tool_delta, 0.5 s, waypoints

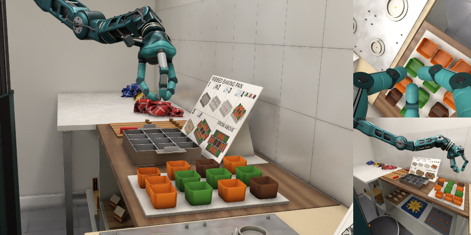R -36 141 990, 12 90 -41, -26 43 87, 17, tips 0 -17 153, 15 9 152, -15 8 152. Base. Camera 424, 0 20 98, 100 -2 0

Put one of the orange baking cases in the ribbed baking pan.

R500554615500500500501i501501501m499500500
